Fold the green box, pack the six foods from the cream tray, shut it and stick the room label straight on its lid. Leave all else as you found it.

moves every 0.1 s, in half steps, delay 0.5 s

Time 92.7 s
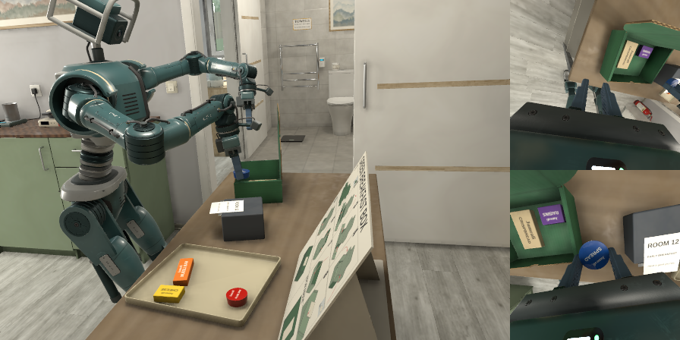C519 R480604547517598501507500400048e433559483 L486589635499594465500465406024e429530702

R507582498
R502552497
R500524497
hold
hold
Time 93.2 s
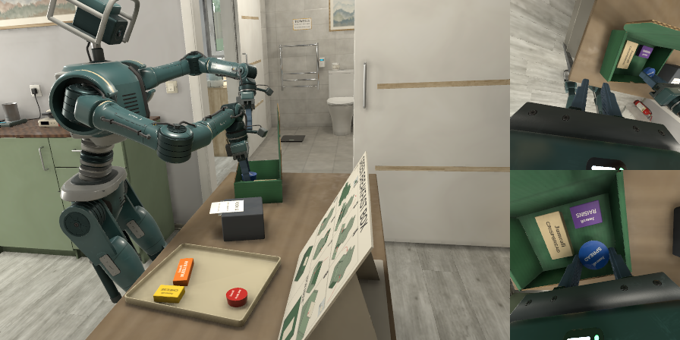C519 R485620569517598500499500400048e442569503 L486589635499594465500465406024e429530702

R498502499499500502511
hold
R500500500
hold
R500496500
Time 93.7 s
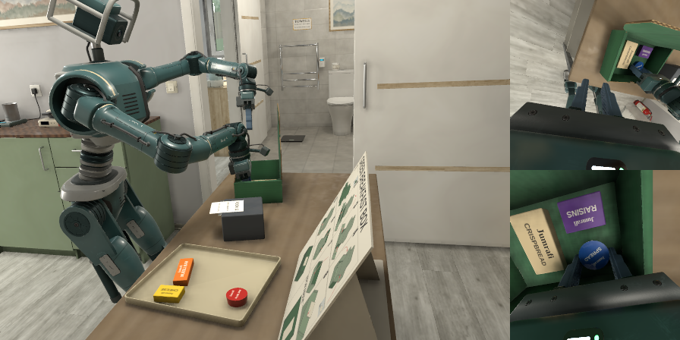C519 R486630569518598501500501400048e440572503 L486589635499594465500465406024e429530702

R500492500
R496462499e506478492
R490416500e511460488
R487396488e508454479
R489408465500502500500
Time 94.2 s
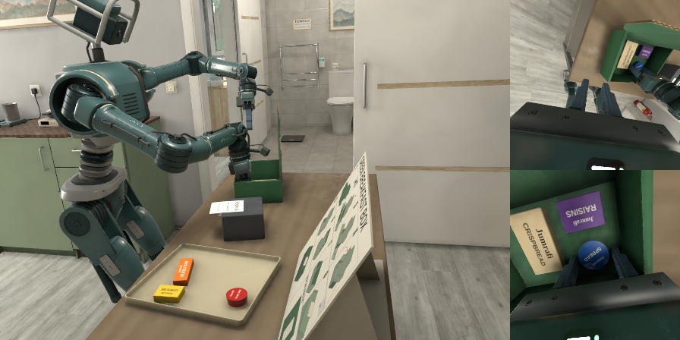C519 R485630569517598500500500400059e440572503 L486589635499594465500465406024e429530702

R492434432
R496464400
R498482382502502501500
R499488376502504501500
R499490376499504502500e434476424
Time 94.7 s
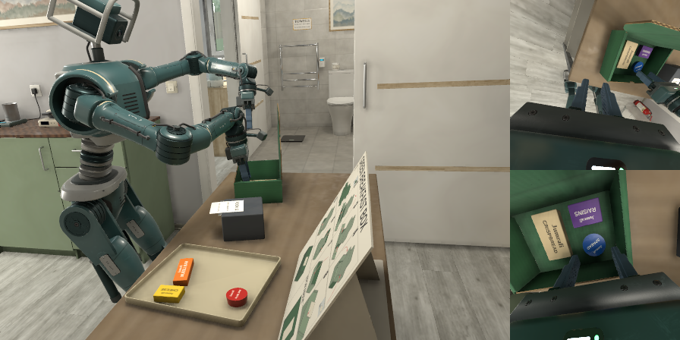C519 R483614568518598500500500400059e442565500 L486589635499594465500465406024e429530702

R499494376e432476433
R499496376500504500500e431480442
R498498377e432482450
R499500376500504500500e436478458
R499502376500506500500
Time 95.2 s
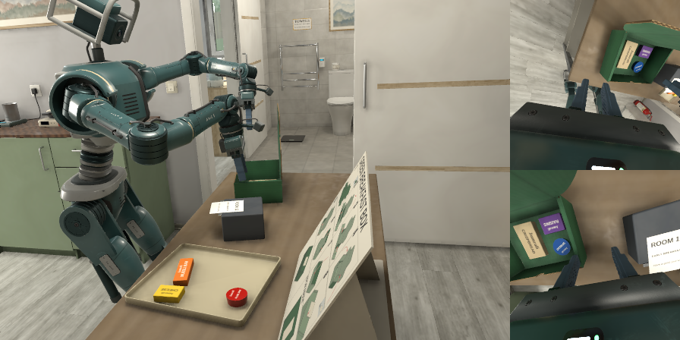C519 R482604541518598501497501400059e430559480 L486589635499594465500465406024e429530702

R499502376
R498504377500504500500
R498510377498506499500
R500516378498506499500
R500522378500506500500
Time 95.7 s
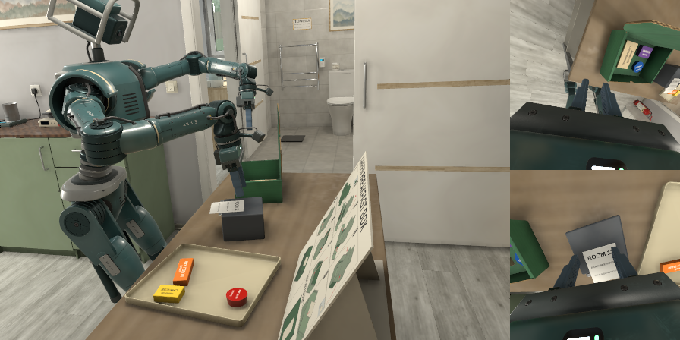C519 R482603506518598500494501400059e411553464 L486589635499594465500465406024e429530702

R500526378500506500500
R498528377498506499500
R499526380498506499500
R499526383499506502500
R501526387500506500500e538508516
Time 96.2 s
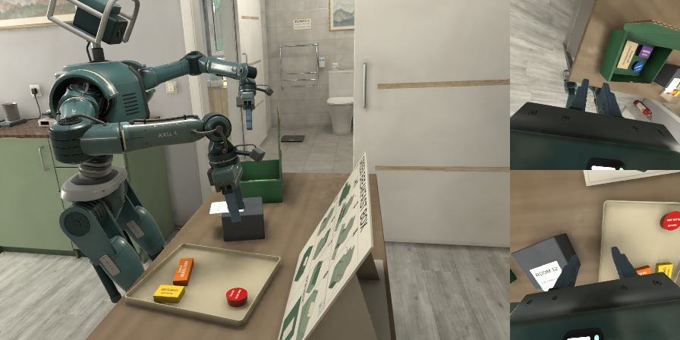C519 R482605472518598499490501401059e399550458 L486589635499594465500465406024e429530702

R502522410498504499500
R502510454
R503502490
hold
hold
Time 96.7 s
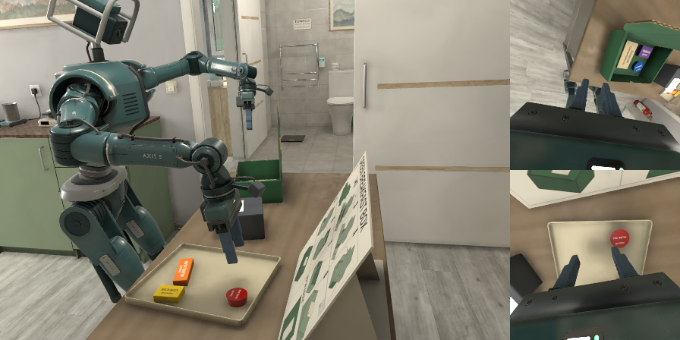C519 R481612438517599498484501401059e400552459 L486589635499594465500465406024e429530702

hold
R496536502
R495570504
R498572503
R499554502
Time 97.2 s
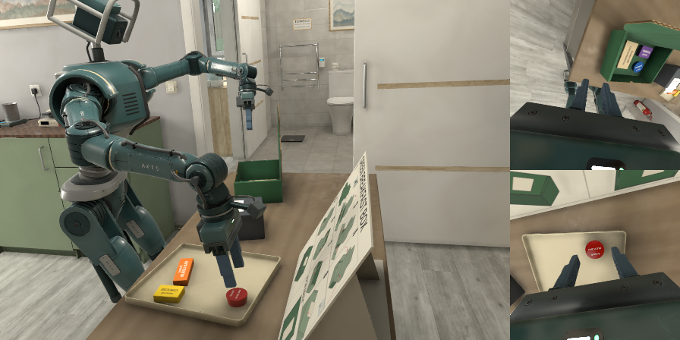C519 R481615425517598497482500402059e406553462 L486589635499594465500465406024e429530702

R499528502
hold
hold
R500500500500500500474
hold
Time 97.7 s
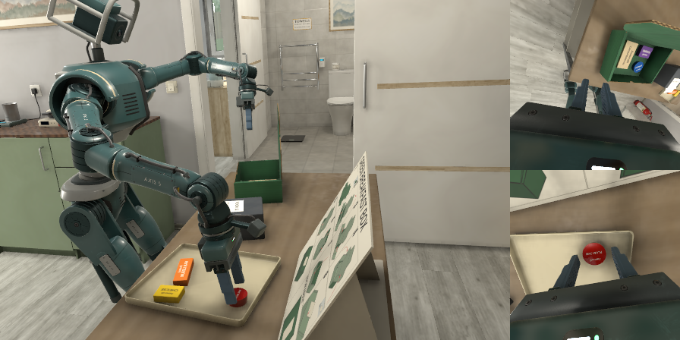C519 R481628426517598497482500402059e408558463 L486589635499594465500465406024e429530702

hold
hold
hold
hold
hold
